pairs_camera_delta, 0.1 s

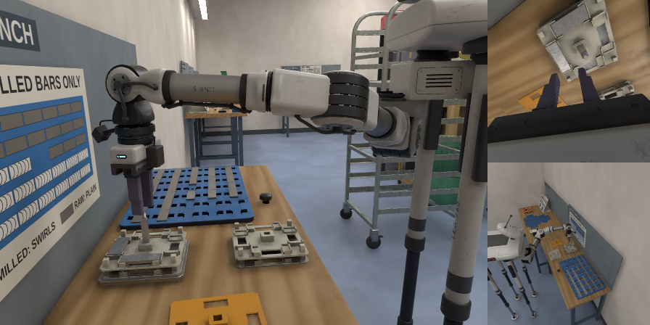R -192 80 668, 2 97 25, 18 -25 95, 32. Base. Camera 377, -3 -97 -24

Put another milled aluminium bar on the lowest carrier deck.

position x=+18 y=-19 z=+47 rotation rx=-0.2 ry=+8.8 rz=+2.1 | base forward=+0 left=+0 turn_left=+0.0
